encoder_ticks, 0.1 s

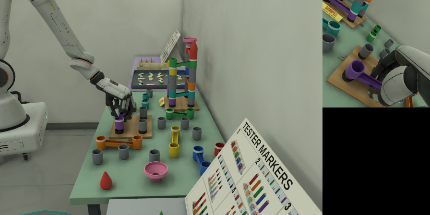R joints -25 10 143 -108 28 126, 491 117 54, 2 -3 -100, 97 -23 3, 17, tips 21 48 177, 34 86 178, 9 86 178, -14 61 80, -31 59 72. Torso joints 528. Base. Camera 359 -988 556, 26 89 -38, 96 -28 0
1768,2161,3678,818,2362,3477,17,21,48,177,34,86,178,9,86,178,-14,61,80,-31,59,72,528,0,0,2048

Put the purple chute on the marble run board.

1763,2169,3678,802,2370,3495,2,22,63,173,33,79,175,9,77,175,-15,61,80,-31,59,72,528,0,0,2048
